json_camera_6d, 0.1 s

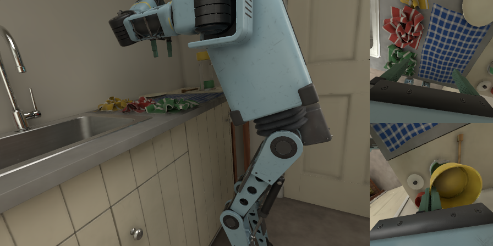R 167 -463 1278, 12 96 25, -74 -8 67, 3. L -107 -340 957, 12 96 26, 50 -29 82, 110. Base. Camera 1064, -12 -96 -26
{"right": {"position": [0.167, -0.463, 1.278], "rotation": [-0.665, 0.270, -0.696, -0.736, -0.082, 0.672], "gripper": 0.003}, "left": {"position": [-0.107, -0.340, 0.957], "rotation": [-0.859, -0.033, 0.510, 0.498, -0.285, 0.819], "gripper": 0.110}, "base": [0.000, 0.000, 0.000]}

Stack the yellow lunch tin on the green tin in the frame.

{"right": {"position": [0.168, -0.458, 1.280], "rotation": [-0.665, 0.269, -0.696, -0.736, -0.084, 0.671], "gripper": 0.000}, "left": {"position": [-0.107, -0.340, 0.957], "rotation": [-0.859, -0.033, 0.510, 0.498, -0.285, 0.819], "gripper": 0.110}, "base": [0.000, 0.000, 0.000]}
